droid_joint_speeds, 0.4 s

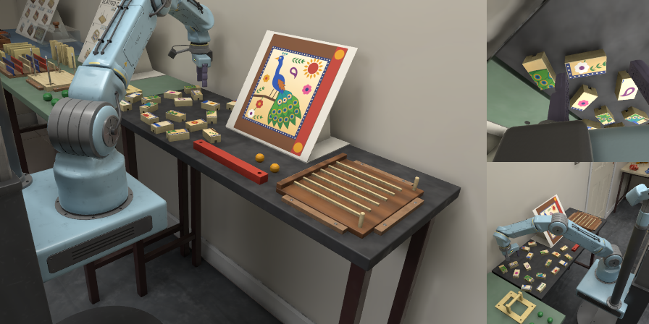R joints -34 50 -6 64 -18 79 30, 615 333 64, 1 -1 -100, -41 -91 0, 64. Torso joints 424. Base. Camera -249 -792 443, 63 64 -45, 73 -68 4

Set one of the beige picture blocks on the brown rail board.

[-0.01, 0.00, 0.00, 0.00, 0.00, 0.00, 0.01, 0.11, 0.000, 0.000, 0.000, 0.000]
